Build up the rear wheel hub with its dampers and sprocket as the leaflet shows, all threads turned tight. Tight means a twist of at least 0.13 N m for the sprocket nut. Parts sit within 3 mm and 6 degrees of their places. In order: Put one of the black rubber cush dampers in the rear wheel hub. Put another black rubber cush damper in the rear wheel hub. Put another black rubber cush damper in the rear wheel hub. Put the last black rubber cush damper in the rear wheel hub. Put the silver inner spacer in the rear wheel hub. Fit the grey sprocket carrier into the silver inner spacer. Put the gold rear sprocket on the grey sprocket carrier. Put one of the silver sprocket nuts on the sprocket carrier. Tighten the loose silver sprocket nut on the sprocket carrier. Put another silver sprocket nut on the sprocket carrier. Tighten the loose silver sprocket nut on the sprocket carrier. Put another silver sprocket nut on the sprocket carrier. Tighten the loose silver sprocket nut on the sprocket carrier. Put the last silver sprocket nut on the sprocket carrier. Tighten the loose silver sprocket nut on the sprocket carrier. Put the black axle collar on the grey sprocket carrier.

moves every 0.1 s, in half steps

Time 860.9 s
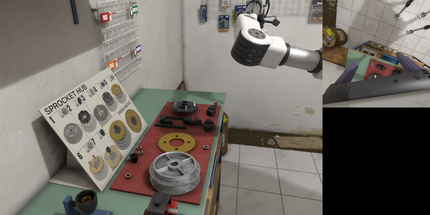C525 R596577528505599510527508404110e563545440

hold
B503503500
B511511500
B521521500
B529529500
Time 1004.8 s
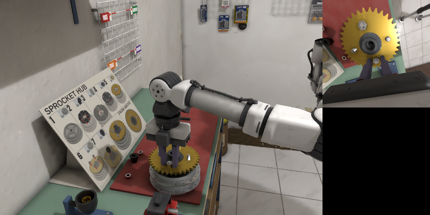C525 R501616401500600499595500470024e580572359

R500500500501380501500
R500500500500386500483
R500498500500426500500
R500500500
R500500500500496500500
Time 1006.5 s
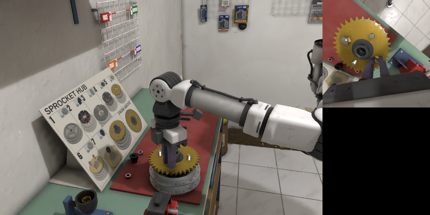C525 R501616401499600499542500409016e581571359

R503500500499618499500e500498500
R503500500499618499500
R503500500499618499500e500500500
R503500500499618499500e500500500
R501500499499618499500e500498500
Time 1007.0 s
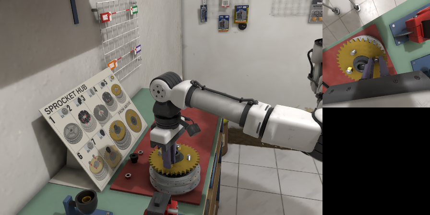C525 R501616401499600500442499419016e581572359

R501500499499620499500e500498500
R501500499499618499500
R501500499499618499500e500498500
R501500499500618500500
R500500500500618500500e501494499
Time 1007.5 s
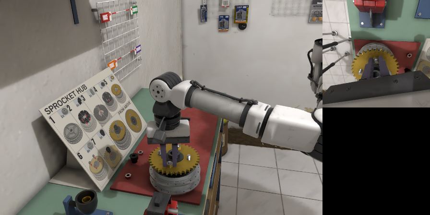C525 R501616401500600500401500512016e580572359

R500500500500618500500
R500500500500618500500e500498500
R499500499500618500500
R499500499500610500500e500498500
R500500500500572500500
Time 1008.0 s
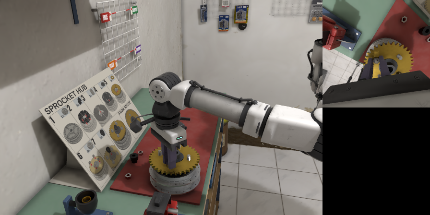C525 R501616401500600500456500590019e580572359

R503500500499530501500
hold
R501500499500502500500
hold
hold
R500500500500500500510
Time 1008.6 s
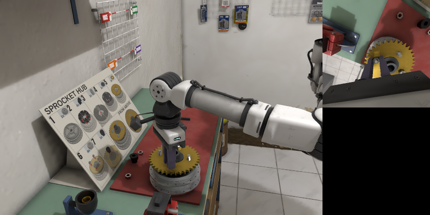C525 R501616401499600500461500592018e581571359

R500500500500500500508
hold
hold
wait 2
R500490500
R500478503500500500504
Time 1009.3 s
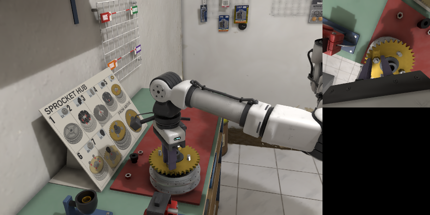C525 R501616401499600500462500592026e581571359

R495468509499498501500
R487464520499492504500
R474468539499476513500e479482513
R464474556501458523500e478484515
R450484574504440531500e475492518
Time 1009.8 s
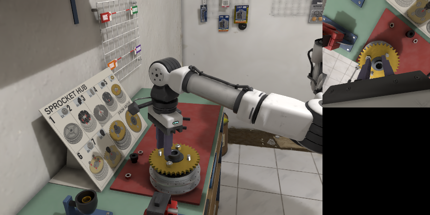C525 R496608408491600498447497585030e577567362

R445494583510428534500
R445510588516420526500
R449520587522418515500
R453536582524416503500e441524552
R457546578525416493500
